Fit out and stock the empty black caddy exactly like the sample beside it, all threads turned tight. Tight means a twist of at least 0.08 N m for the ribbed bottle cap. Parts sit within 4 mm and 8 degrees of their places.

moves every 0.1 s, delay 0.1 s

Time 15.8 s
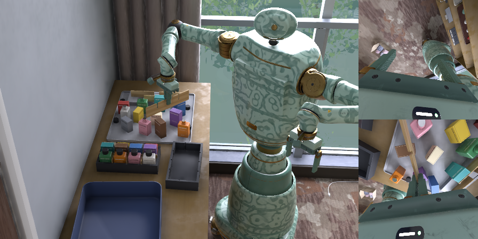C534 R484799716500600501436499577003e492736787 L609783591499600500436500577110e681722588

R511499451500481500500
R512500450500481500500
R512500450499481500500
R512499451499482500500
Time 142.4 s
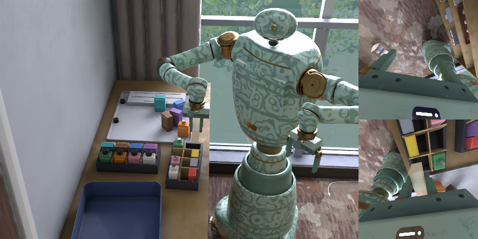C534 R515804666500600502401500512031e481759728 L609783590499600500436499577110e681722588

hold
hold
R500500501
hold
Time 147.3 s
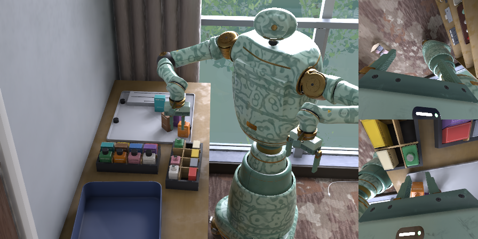C534 R489808683501600500400501501037e482759755 L609783591499600500436499577110e681722588

R457506530501491501500
R456506530501491501500
R457506529500491500500
R458506529500491500500
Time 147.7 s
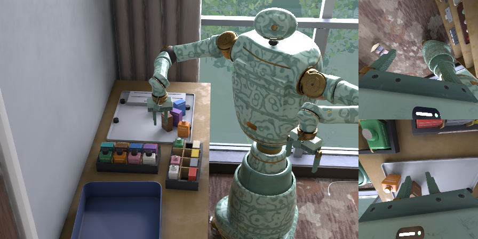C534 R473810695501600501401501490037e484758764 L609783591499600500436499577110e681722588

R457506529500490501500
R457506529500490501500
R457506529500491501500
R457506529500491500500
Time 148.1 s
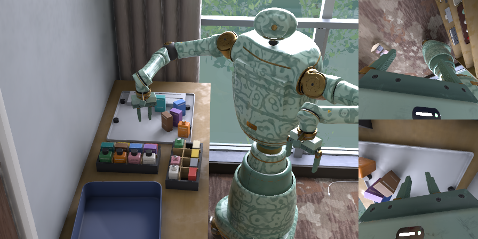C534 R452814709501600500403501474037e487756772 L609783591499600500436499577110e681722588

R457506529500490500500
R457506529500490501500
R457506528500491501500
R457506527500492501500
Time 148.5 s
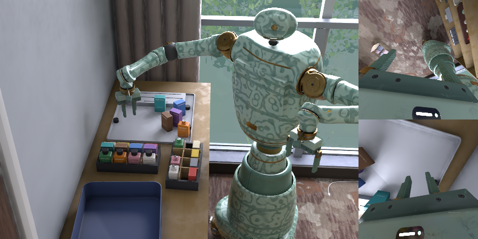C534 R433816723502600500408502460037e486757770 L609783591499600500436499577110e681722588

R460506526500493501500
R469505520500496501500
R478502513500498501500
R490501506
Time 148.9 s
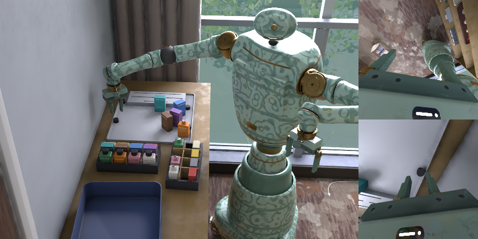C534 R419819732502600499411501454037e484758764 L609783591499600500436499577110e681722588

hold
hold
hold
hold
hold
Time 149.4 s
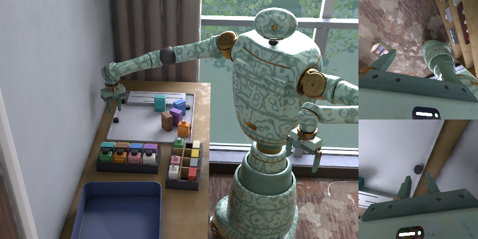C534 R418819733501600500411501454037e483758762 L609783591499600500436499577110e681722588

hold
R500499499
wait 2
R500501500
R500507500
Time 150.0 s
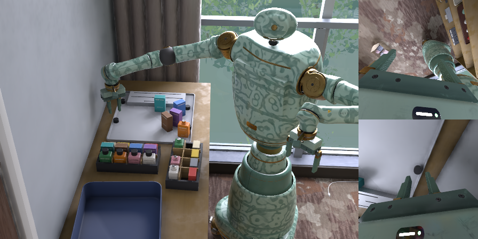C534 R418819732501600500411501454037e483758762 L609783591499600500436499577110e681722588

R501515500
R501522500
R501525501
R500521500
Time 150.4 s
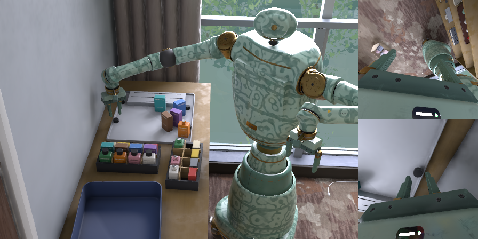C534 R418826732501600500411501454037e484761759 L609783591499600500436499577110e681722588

R500516500501500500500
R501509500
hold
R500503500500500500485
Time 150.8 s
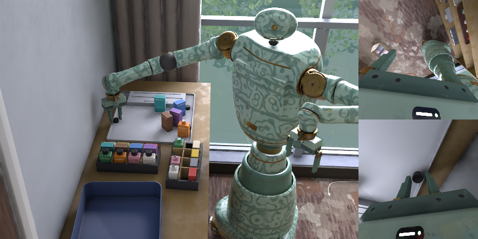C534 R418831732501600500411501454037e484763757 L609783591499600500436499577110e681722588

hold
hold
hold
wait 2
R502497500
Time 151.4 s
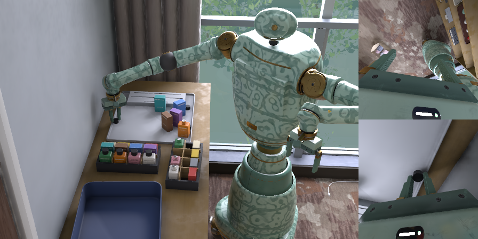C534 R418831732500600500411500454026e484763757 L609783591499600500436499577110e681722588

R502486500
R507475494
R519469486
R530474478500497499500
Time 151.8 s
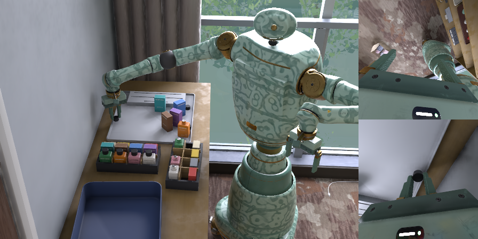C534 R419826731501600500411501454026e484761760 L609783591499600500436500577110e681722588

R536482472500491499500
R538489470500487499500
R537491470499484499500
R537491471499482499500
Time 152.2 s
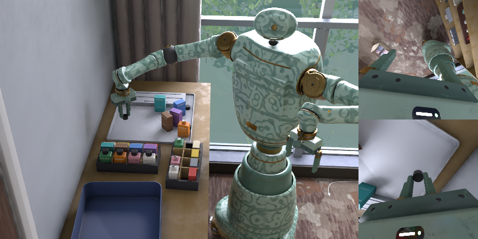C534 R435817718501600501419501442026e486759769 L609783591499600500436499577110e681722588

R537491471500481499500
R536491471500481500500
R535491471500481500500
R536491472500481499500
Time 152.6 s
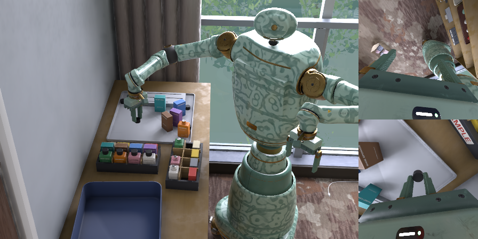C534 R451813705500600501438501421026e486760767 L609783591499600500436499577110e681722588

R536492472500481499500
R535491472500481500500
R536491472500481500500
R535491472500482499500
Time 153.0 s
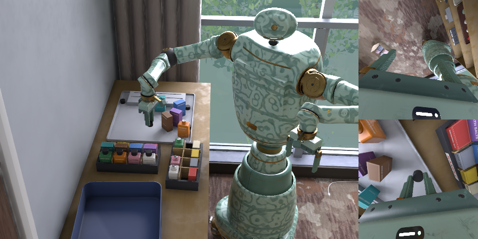C534 R464810694500600501460501408026e485761763 L609783591499600500436500577110e681722588

R535492472500482499500
R535491472500482500500
R536491471500482500500
R537492471500485499500
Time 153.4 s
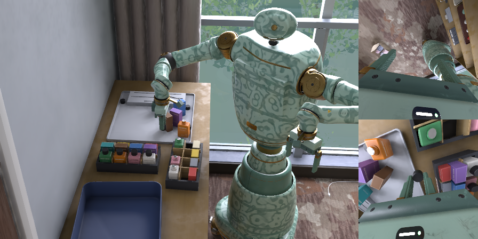C534 R482806680500600501491501400026e482762749 L609783591499600500436500577110e681722588

R536493471499490499500e500503467
R529499477499495500500e503506473
R518509486
R508512495
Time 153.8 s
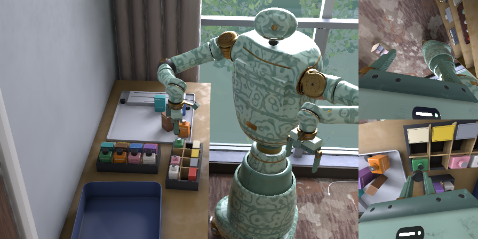C534 R495805669500600501504501400026e483764737 L609783590499600500436499577110e681722587

R503507499
hold
hold
hold
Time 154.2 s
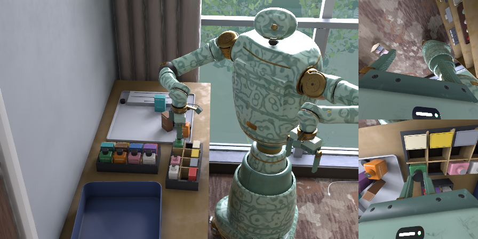C534 R496807668500600501504501400026e483765737 L609783591499600500436499577110e681722588

R499502500
R498505500501500500500
R499506500
R500505500
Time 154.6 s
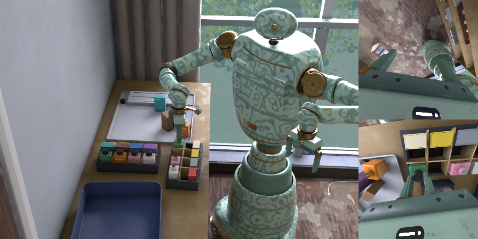C534 R496809668500600502504502400026e484766737 L609783591499600500436499577110e681722588

R500504501
R500504501
R500503500
hold
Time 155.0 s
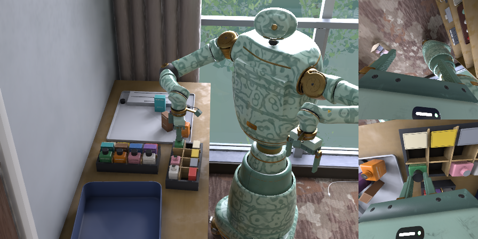C534 R496811668500600502504502400026e484767737 L609783591499600500436499577110e681722588

hold
R501501500500521500500
R501501500499542500500
R500501500499550500500e497494502
R500501500500549500500
